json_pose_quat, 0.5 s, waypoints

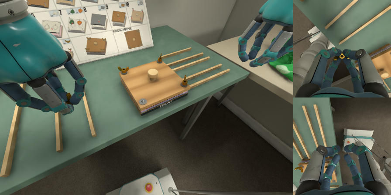R 292 -342 928, -1 -1 -100, -75 66 0, 16, tips 0 -15 123, 16 0 123, 0 15 123, -15 0 123. L 314 63 916, 0 0 -100, 97 26 0, 10, tips 0 11 123, 11 0 123, 0 -12 123, -12 0 123. Base. Head -20 50. Camera 149 -26 1077, 60 -22 -77, -34 -94 0
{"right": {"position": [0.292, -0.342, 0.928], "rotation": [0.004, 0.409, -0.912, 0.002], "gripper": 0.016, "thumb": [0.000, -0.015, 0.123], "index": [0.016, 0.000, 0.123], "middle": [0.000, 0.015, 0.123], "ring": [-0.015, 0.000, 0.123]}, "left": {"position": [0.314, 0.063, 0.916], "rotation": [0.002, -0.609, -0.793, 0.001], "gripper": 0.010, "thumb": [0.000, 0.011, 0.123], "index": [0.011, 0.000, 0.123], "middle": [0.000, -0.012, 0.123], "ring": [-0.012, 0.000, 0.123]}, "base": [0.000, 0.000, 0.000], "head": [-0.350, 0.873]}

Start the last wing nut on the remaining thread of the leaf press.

{"right": {"position": [0.292, -0.342, 0.929], "ring": [-0.016, 0.000, 0.123]}, "left": {"position": [0.322, -0.066, 0.909], "rotation": [0.001, -0.364, -0.932, 0.003], "gripper": 0.000, "thumb": [0.000, 0.006, 0.120], "index": [0.002, 0.000, 0.118], "middle": [0.000, -0.003, 0.118], "ring": [-0.003, 0.000, 0.118]}}
